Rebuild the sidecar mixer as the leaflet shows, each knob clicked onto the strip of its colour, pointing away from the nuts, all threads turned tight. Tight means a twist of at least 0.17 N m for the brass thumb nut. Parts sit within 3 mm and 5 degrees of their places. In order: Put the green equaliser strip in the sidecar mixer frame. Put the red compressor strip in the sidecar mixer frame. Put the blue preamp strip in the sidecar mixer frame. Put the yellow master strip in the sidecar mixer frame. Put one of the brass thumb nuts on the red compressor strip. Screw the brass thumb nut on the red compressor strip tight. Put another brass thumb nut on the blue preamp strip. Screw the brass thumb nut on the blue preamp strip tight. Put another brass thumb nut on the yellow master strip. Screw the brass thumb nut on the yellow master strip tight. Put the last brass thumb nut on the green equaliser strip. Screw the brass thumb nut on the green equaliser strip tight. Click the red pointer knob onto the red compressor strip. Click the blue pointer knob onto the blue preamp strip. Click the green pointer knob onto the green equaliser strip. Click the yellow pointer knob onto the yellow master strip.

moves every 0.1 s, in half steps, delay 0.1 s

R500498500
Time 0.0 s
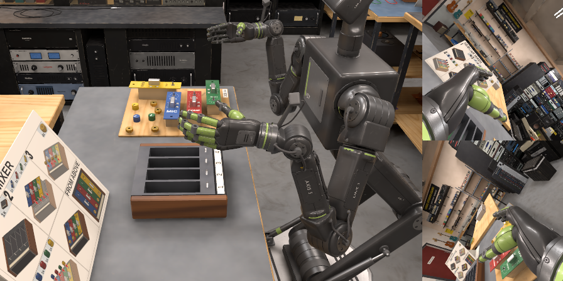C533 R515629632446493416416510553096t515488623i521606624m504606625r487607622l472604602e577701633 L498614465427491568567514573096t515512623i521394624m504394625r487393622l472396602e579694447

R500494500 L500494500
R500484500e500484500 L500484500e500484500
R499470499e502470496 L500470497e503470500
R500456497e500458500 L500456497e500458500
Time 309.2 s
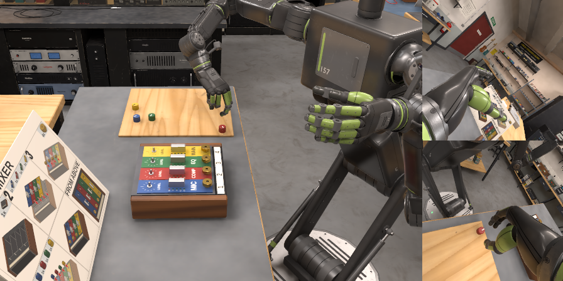C533 R509669560499600499574500433036t515521624i523572625m507572625r490540566l478539560e520601639 L549584422405491530528513595096t515512623i521394624m504394625r487393622l472396602e629664440

hold
hold
hold
hold
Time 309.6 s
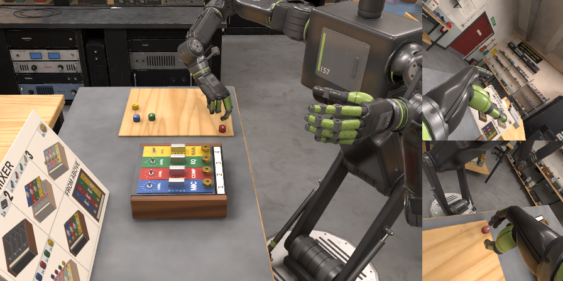C533 R509673561500600500576500435036t515521624i523572625m507572625r490540566l478539560e519601638 L549584422405491530528513595096t515512623i521394624m504394625r487393622l472396602e629664440

R516516488
R527534476t500505500i500495500m500496500
R521542481
R509538492i500495500m500496500
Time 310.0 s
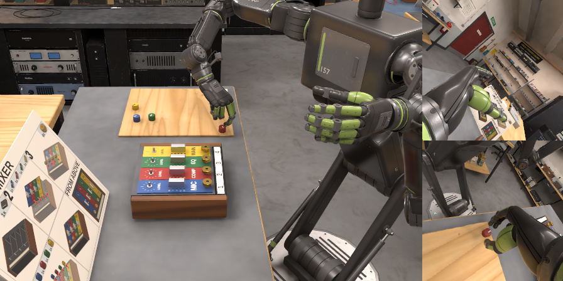C533 R513679558500600500576500435029t515524624i523568625m507570625r490540566l478539560e516602635 L549584422405491530528513595096t515512623i521394624m504394625r487393622l472396602e629664440

R504524499t500504500i500495500m500496500
Ri500495500m500496500
Rt500503500i500495500m500496500
Rt500504500i500495500m500496500
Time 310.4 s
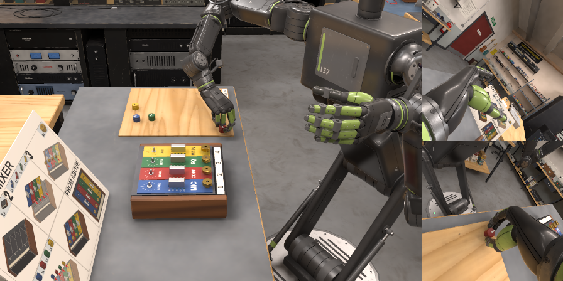C533 R513682558500600500576500435022t515528624i523563625m507565625r490540566l478539560e515602634 L549584422405491530528513595096t515512623i521394624m504394625r487393622l472396602e629664440

Rt500504500i500495500m500496500
Rt500499500i500499500m500495500
Rt501504499i500498499m499499499
Rt501510497i499496498m499498498r500500498l501501498
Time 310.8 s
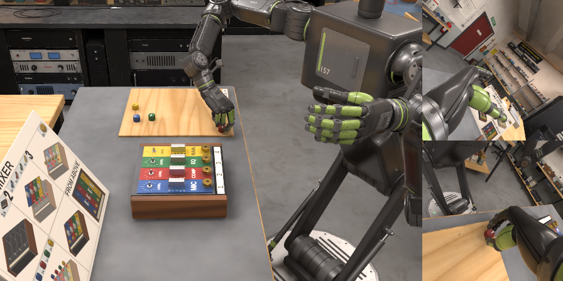C533 R513682558500600500576500435019t515527625i524561626m507562626r490540566l478539560e515602634 L549584421405491530528513595096t515512623i521394624m504394625r487393622l472396602e629664440

R503494500t501513497r500500497
R503468500t501511497i499495498m500497499l501501497
R501436499m500496499r500500497
R496414490498506504500i499493499r500500497l500500498
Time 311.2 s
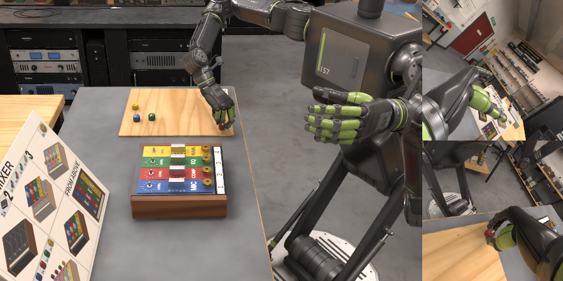C533 R513678558500600500576500435017t515530624i524561625m506563625r490540563l479540557e516602635 L549584422405491530528513595096t515512623i521394624m504394625r487393622l472396602e629664440

R488404478498514507500i499493498m500495498r500500497l500500498
R474420453492530512500t501511497i499492498m500494498r500500497l500500498
R460444429486546518500t501513496l500501498
R449464414484554515500r500501497l500501498e483482481
